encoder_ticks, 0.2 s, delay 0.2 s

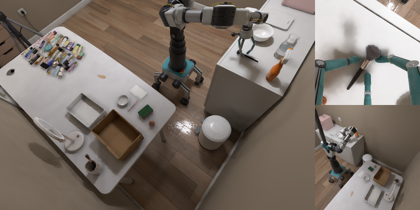R joints 123 13 -124 98 -81 59 173, 550 37 21, 23 -2 -97, 8 100 0, 40, tips 0 -26 200, 23 13 200, -22 13 200. Torso joints 244. Base. Camera 626 -1017 1048, -33 31 -89, 82 56 -11
3452,2192,638,3159,1128,2722,4017,40,0,-26,200,23,13,200,-22,13,200,244,0,0,2048

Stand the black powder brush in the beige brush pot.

3453,2193,638,3160,1127,2722,4017,22,0,-17,200,14,8,200,-14,8,200,244,0,0,2048
